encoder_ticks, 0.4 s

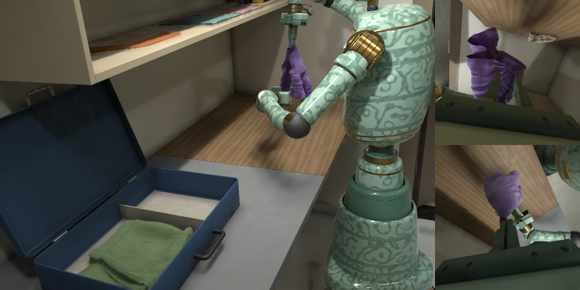R joints 123 40 -88 115 148 -106 48, 394 -115 412, 7 17 -98, -89 46 2, 2. L joints 44 29 -60 98 131 -47 -62, 415 -58 203, -6 -99 -13, 100 -6 0, 26. Torso joints 348. Base. Camera -104 1672 748, 41 -82 -39, -91 -41 -9
3445,2505,1045,3357,3737,838,2594,2,2545,2381,1368,3168,3540,1518,1344,26,348,0,0,2048

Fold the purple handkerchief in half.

3481,2500,1009,3369,3720,867,2719,0,2532,2422,1323,3265,3342,1732,1437,26,348,0,0,2048
